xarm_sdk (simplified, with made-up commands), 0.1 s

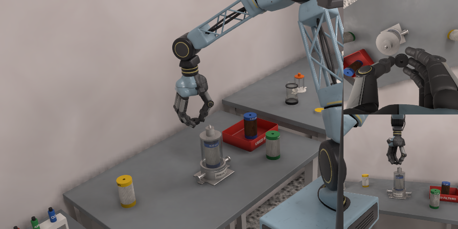R 690 -1 246, 0 0 -100, 36 93 0, 32, tips 0 -26 175, 30 19 177, 0 29 179, -30 18 177. Camera -479 936 966, 74 -53 -42, -62 -78 -11
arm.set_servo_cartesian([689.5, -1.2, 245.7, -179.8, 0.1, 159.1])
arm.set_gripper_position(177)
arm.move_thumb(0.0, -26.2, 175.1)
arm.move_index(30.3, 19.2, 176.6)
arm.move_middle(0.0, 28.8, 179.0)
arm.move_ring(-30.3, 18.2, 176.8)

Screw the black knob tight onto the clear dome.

arm.set_servo_cartesian([659.8, -24.1, 266.6, -180.0, -0.9, 177.1])
arm.set_gripper_position(93)
arm.move_thumb(0.0, -18.8, 173.5)
arm.move_index(30.3, 18.9, 176.5)
arm.move_middle(0.0, 17.7, 176.0)
arm.move_ring(-30.3, 18.1, 176.8)
